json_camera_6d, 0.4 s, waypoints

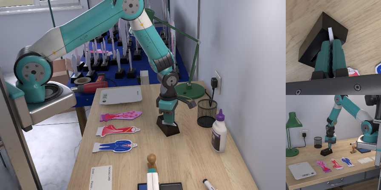R 108 99 1104, 7 88 47, -37 46 -81, 4. Camera 686, -7 -88 -47
{"arm": {"position": [0.108, 0.099, 1.104], "rotation": [0.926, 0.115, -0.360, -0.370, 0.464, -0.805], "gripper": 0.004}}

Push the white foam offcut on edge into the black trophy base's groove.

{"arm": {"position": [0.107, 0.089, 1.103], "rotation": [0.892, 0.154, -0.425, -0.446, 0.452, -0.772], "gripper": 0.005}}
